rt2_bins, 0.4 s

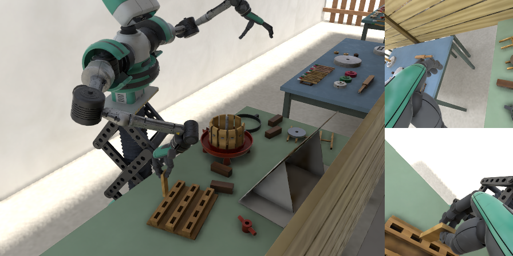R 309 -397 936, -3 -1 -100, -99 11 3, 5, tips 14 35 124, 25 54 125, 5 56 124, -9 41 58, -21 41 53. L 485 457 1193, -1 0 -100, -94 -34 1, 96, tips 15 32 111, 21 -125 111, 4 -125 113, -12 -126 108, -30 -122 88. Base. Camera 733 -1251 1695, -29 81 -52, 95 32 -3

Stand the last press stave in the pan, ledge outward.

0 155 187 153 127 128 53 255 128 128 128 128 128 128 128 128 128 127 129 127 128 129 127 128 128 128 128 128 128 0 128 128 128 128 128 128 128 128 128 128 128 128 128 128 128 128 128 128
